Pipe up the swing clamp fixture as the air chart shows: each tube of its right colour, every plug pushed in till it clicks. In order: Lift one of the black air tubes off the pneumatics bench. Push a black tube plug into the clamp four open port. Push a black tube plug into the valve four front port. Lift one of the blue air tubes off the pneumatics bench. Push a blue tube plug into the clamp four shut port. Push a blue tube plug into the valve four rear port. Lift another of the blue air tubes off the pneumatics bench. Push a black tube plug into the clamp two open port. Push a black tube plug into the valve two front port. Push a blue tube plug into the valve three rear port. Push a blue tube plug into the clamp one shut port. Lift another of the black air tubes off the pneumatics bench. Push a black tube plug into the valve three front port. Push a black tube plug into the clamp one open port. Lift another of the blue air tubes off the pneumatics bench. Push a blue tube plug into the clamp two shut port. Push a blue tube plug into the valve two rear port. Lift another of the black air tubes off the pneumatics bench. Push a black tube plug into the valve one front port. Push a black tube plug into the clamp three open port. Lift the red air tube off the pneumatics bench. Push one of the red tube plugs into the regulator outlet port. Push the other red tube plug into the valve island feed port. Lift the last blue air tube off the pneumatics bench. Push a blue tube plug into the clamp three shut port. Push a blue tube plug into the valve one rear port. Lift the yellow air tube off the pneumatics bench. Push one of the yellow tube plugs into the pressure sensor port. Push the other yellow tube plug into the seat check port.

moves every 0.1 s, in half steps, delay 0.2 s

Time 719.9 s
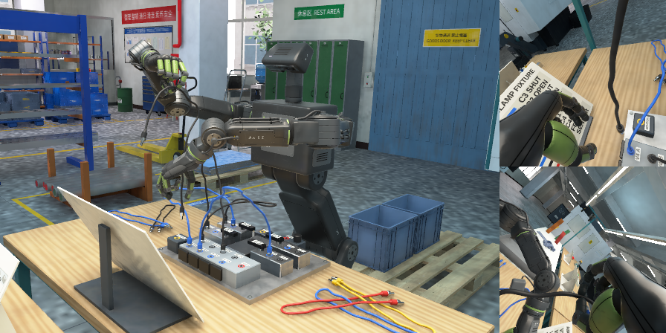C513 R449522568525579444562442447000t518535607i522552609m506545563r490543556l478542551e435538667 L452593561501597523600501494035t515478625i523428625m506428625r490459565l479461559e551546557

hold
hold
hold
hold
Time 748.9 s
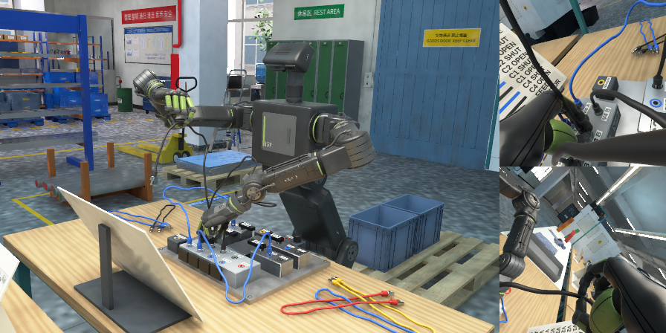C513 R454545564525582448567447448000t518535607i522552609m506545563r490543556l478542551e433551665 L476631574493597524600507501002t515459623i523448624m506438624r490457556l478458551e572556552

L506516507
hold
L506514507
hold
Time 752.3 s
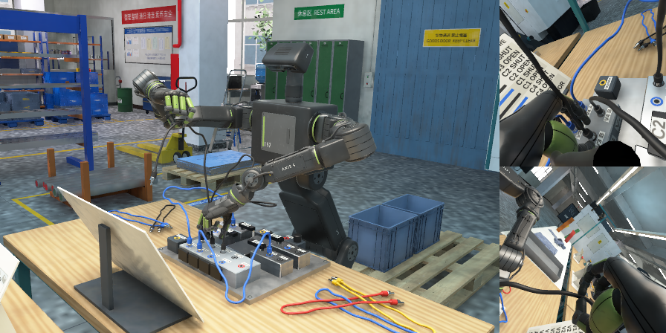C513 R454545563525582448567447448000t518535607i522552609m506545563r490543556l478542551e433551666 L476626573493599510600507501022t515473625i523435626m507436625r490460566l479461559e572550553

hold
hold
hold
hold
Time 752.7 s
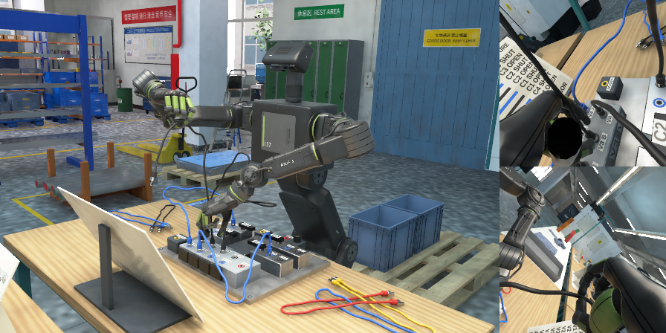C513 R454546563525582448567447448000t518535607i522552609m506545563r490543556l478542551e433551666 L476626574493599509600507502021t515471625i523435626m506435625r490460566l479461559e572549553

hold
hold
hold
hold
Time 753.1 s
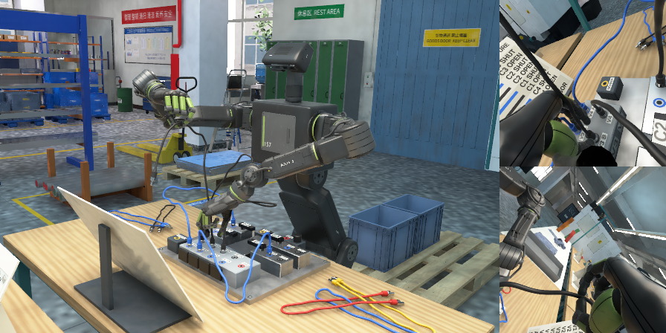C513 R454546563525582448567447448000t518535607i522552609m506545563r490543556l478542551e433551666 L476626573493599509600507502021t515471625i523435626m506435625r490460566l479461559e572549553

hold
hold
hold
hold
hold
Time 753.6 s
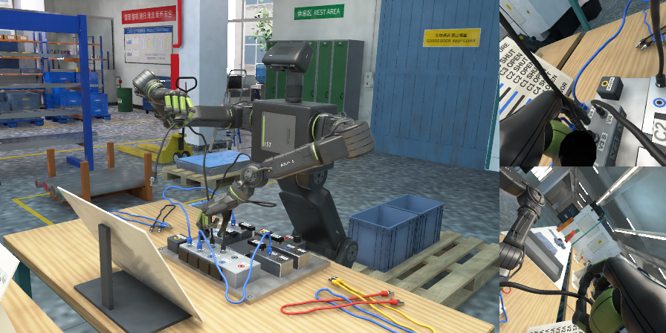C513 R454546563525582448567447448000t518535607i522552609m506545563r490543556l478542551e433551666 L476626573493599509600507502021t515471625i523435626m506435625r490460566l479461559e572549553

hold
Lt500495500i500506500m500504500
L500498500
L500500500t500495500i500506500m500504500
L501502503t500495500i500505500m500504500
L502506505t500495500m500504500
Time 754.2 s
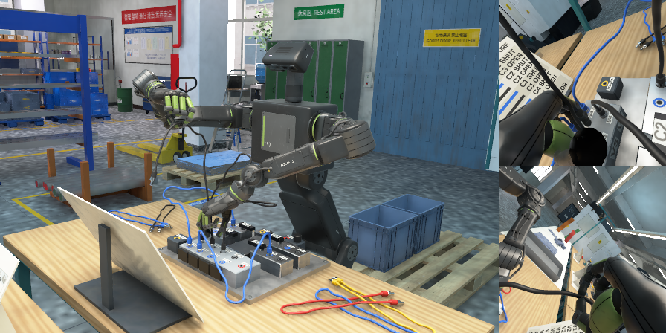C513 R454546563525582448567447448000t518535607i522552609m506545563r490543556l478542551e433551666 L476626573493599509600507502012t515467625i523441626m506439625r490460566l479461559e572549553

L502506505t500499499i500502499m501500500
L501504503t500494498i500505498m500503499r500500499l500500499
L501504503t499500500i500501500m500500501r500499500l501500500
L503506503t500495499i499503500m500502500r500500499
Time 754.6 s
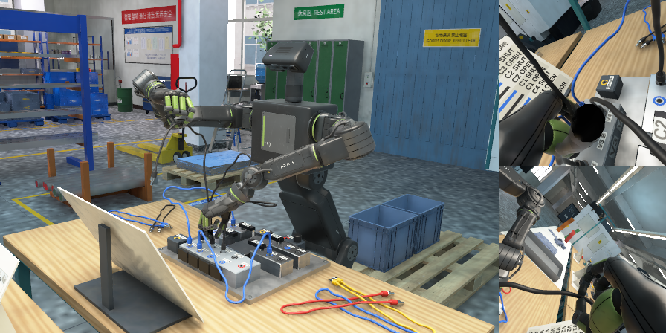C513 R454546563525582448567447448000t518535607i522552609m506545563r490543556l478542551e433551666 L476627573493599509600507502005t516463624i523445625m506442625r490460566l479461559e572550552

L505510504t501490496i499505498m500504498r500500497l500500498
L505512504t502486495i499507497m500506497l500500497
L505514504t501489496m500505499r500500497
L505512504r500500497l501499498
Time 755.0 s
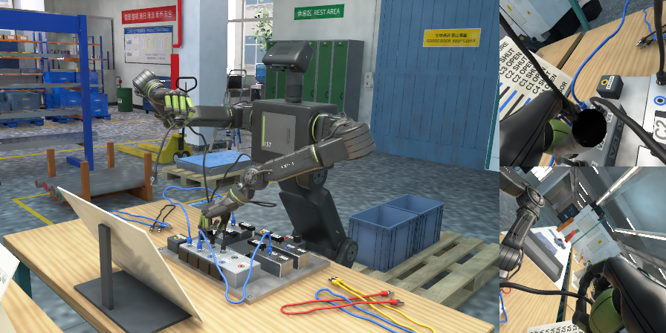C513 R454545563525582448567447448000t518535607i522552609m506545563r490543556l478542551e433551666 L476628573492599508600508502000t515458623i524448624m506446622r490460563l479461557e572551552

Lt501491497l501499498
Lt501492497i498504498m500501500r500500497l500499498
Lt501493498i499503499m500500501l500500498
Lt501495498m500499501r500499497l500500498
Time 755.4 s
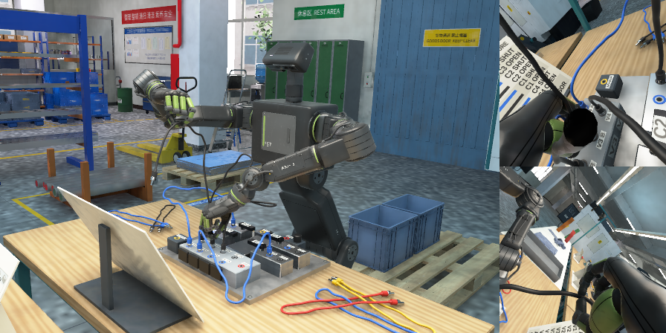C513 R454545563525582448567447448000t518535607i522552609m506545563r490543556l478542551e433551666 L476628573492599508600508502000t515457623i524448624m506448622r490460561l479460555e572551552

Li499503499l500499498
Lt501496499r500499498l500499498
Lr500499498
hold
Lr499499499
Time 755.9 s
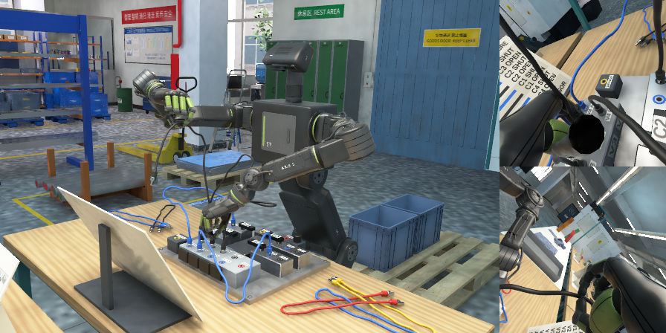C513 R454545563525582448567447448000t518535607i522552609m506545563r490543556l478542551e433551666 L476628573492599508600508502000t515457623i523447625m506448622r490459557l478459551e572551552

L503512503t501497499i499503499m500498502r499498499
L503514503
L505516504t501498499i499502499r500499500
L505518504
hold
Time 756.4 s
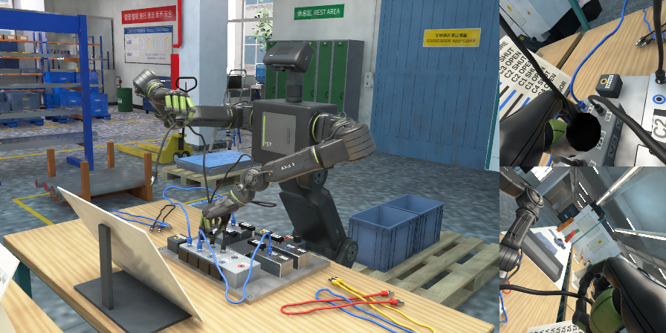C513 R454545563525582448567447448000t518535607i522552609m506545563r490543556l478542551e433551666 L476628573492599508600508502000t515457623i523447625m506448622r490457556l478459551e572552552

Lt501495499i500503499m500499502
Lt501493498i499505499m500500501
Lt501492498
L505514504t501494498i499504499
L505510504t501496499i499503499m500499502
L503504503t501498500i500502499m500498502
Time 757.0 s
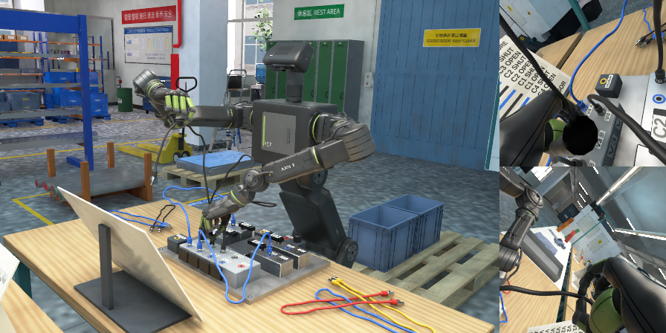C513 R454545563525582448567447448000t518535607i522552609m506545563r490543556l478542551e433551665 L476629573492599508600508502000t515456623i523447625m506448622r490457556l478459551e572552552

L503502503t501500500r500500501
L503500503t501501500i500501499m501497502r500501502l500500501
L502498505t500504500i500498500m501495502l501501502
L502498505t500510502i500492501m501490503r500500504l501502505
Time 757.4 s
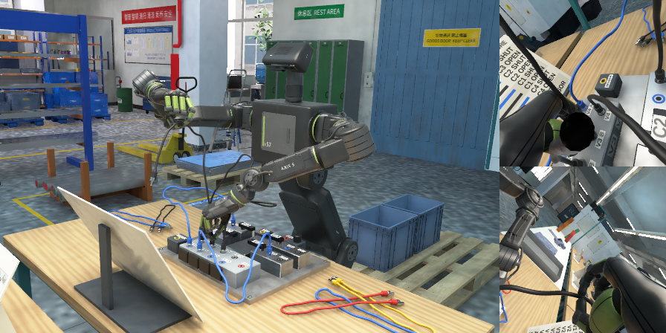C513 R454546563525582448567447448000t518535607i522552609m506545563r490543556l478542551e433551666 L476628573493599509600507502000t515457623i524447625m506448623r490457557l478459552e572551552

Lt500513502i500488501m500488503r500501504l500501504
Lt500511501i500489500m500488503
Li500491500m500488503r500500502l500500502
Li500497500m500489503r500500502
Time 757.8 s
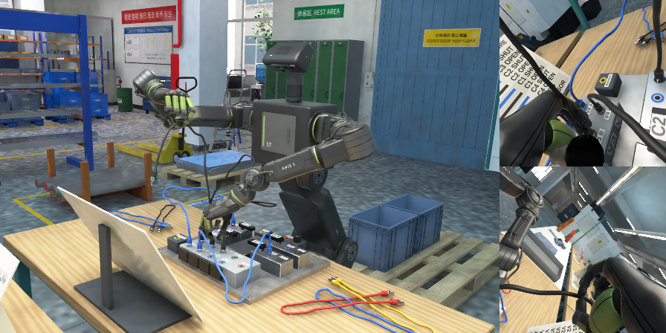C513 R454545563525582448567447448000t518535607i522552609m506545563r490543556l478542551e433551666 L477628573493599509600507502016t515469625i524436625m506441624r490459561l478460556e572551552

Li500500501r500500502l500500502
L501494503t500506500i500496500m500496500r500500502
L501474498r500500502
L501450492m500500499l501500501
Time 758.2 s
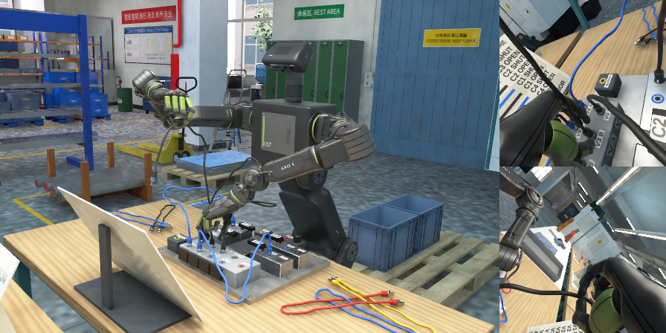C513 R454546563525582448567447448000t518535607i522552609m506545563r490543556l478542551e433551666 L477628573493599509600507502027t515473624i524433626m506430626r490459564l478460558e572551552

L500428478502502501500i500499500r500501501
L501416464505506498500r500501501
L502412449506510496500l500501501
L507414443508512495500
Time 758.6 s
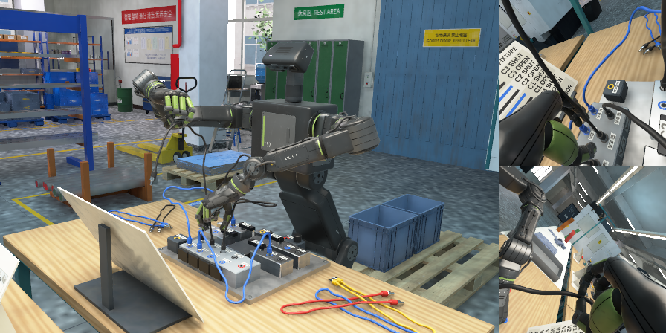C513 R454545563525582448567447448000t518535607i522552609m506545563r490543556l478542551e433551666 L477615568494599511600506500033t515477624i524429625m506429625r490459566l479460559e576545553

L511416438511514494500
L514420437511514494500e494498500
L512426440508514495500e478488500
L511432449508514495500
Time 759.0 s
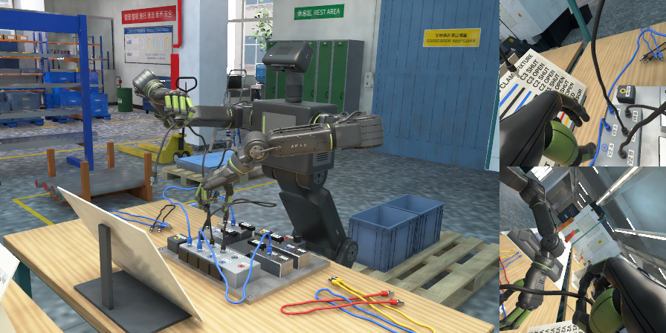C513 R454546563525582448567447448000t518535607i522552609m506545563r490543556l478542551e433551666 L479597555499598518599503490033t515477624i524429625m506429625r490460566l478461560e578544553

L510444457506510496500
L509456467503508497500
L505474482
L501490498501502498500
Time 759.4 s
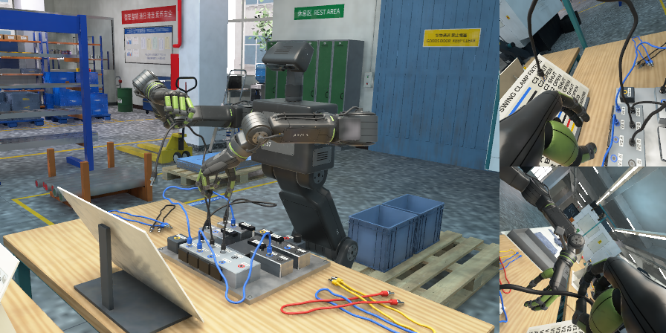C513 R454546563525582448567447448000t518535607i522552609m506545563r490543556l478542551e433551666 L481584545503597523598501482033t515477624i524429625m506429625r490460566l478461560e574542553

hold
hold
hold
hold
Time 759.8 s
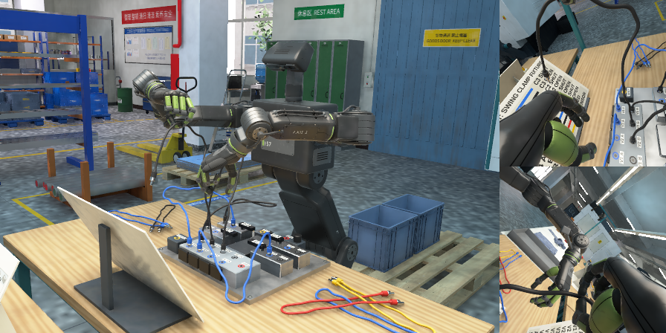C513 R454546563525582448567447448000t518535607i522552609m506545563r490543556l478542551e433551666 L482583544504597524598500481033t515477624i524429625m506429625r490460566l478461560e573542553

hold
hold
L499498504
hold
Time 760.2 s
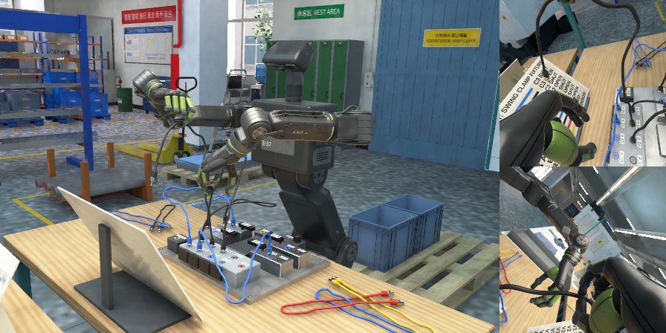C513 R454546563525582448567447448000t518535607i522552609m506545563r490543556l478542551e433551666 L481583544504597524598500481033t515477624i524429625m506429625r490460566l478461560e573542553

hold
L501498503
L506494496t500501500i500499500m500498500
L513486484
L517478472m500499500
R502498505 L519474467
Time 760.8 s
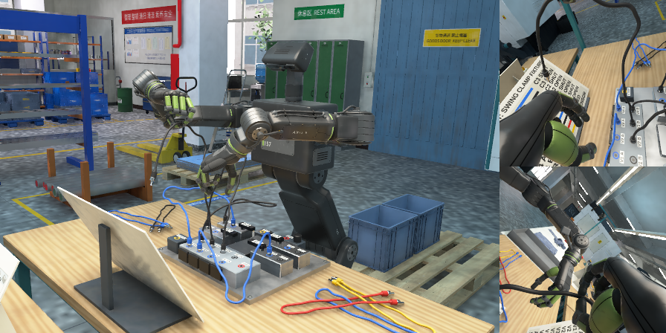C513 R454546563525582448567447448000t518535607i522552609m506545563r490543556l478542551e433551666 L483583542504597524598500481035t515478624i524429625m506428625r490460566l478461560e573542553

R506496507500498500500 L517474466500504500500
R507494509500496500500 L517472466501504498500
R511492511500494500500 L516468470501504498500
R516492513500492500500 L512462475500504500500
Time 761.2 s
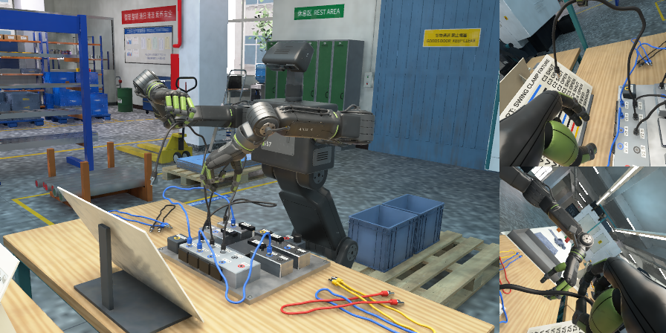C513 R455545564525582448568447449000t518535607i522552609m506545563r490543556l478542551e433551666 L486577534505597524598500479035t515478624i524428625m506428625r490460566l478461560e570541554

R523492513500490500500 L506458485500504500500e467478509
R525492514500488500500 L496454499
R528492515500488500500 L490454509501502498500
R531492514500488500500 L488462515
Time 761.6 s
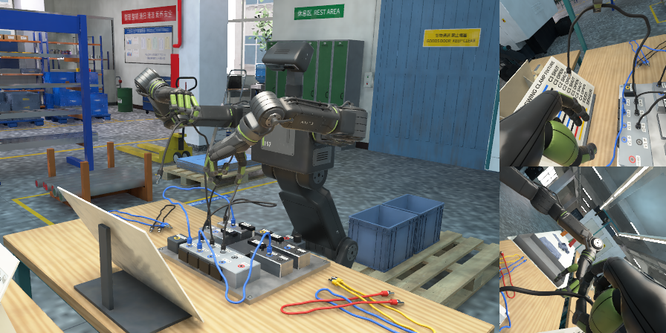C513 R459544566529582450571447454000t518535607i522552609m506545563r490543556l478542551e434551665 L487569529505597525597501477035t515478624i524428625m506428625r490460566l478461560e565537555

R535494514500486500500 L490476513500500500500
R537494514500484500500
R540494513500486500500 L500496504
R540494513500486500500
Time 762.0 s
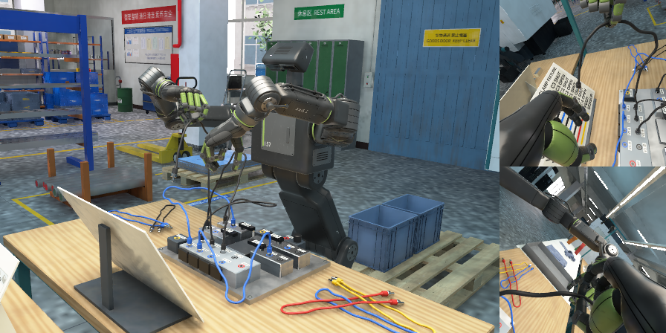C513 R467543568534582454576447462000t518535607i522552609m506545563r490543556l478542551e435551663 L486564531506597525597500476035t515478624i524428625m506428625r490460566l478461560e563535556

R540496513500486500500
R540496513500486500500e510494485
R541498511500486500500
R539498509500486500500
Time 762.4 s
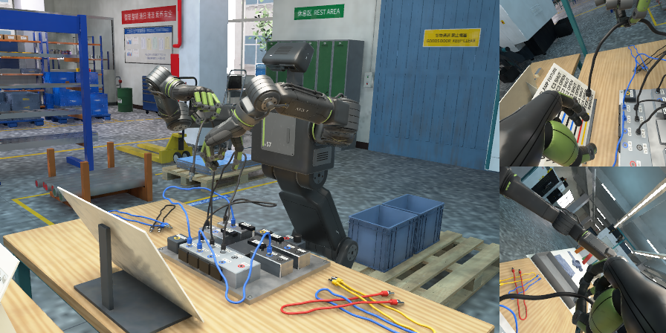C513 R476543570538582458579447470000t518535607i522552609m506545563r490543556l478542551e437551661 L486564531506597525597500476035t515478624i524428625m506428625r490460566l478461560e562534556

R538502508500488500500
R533500509498490499500
R531500508498490499500
R525500508500492500500
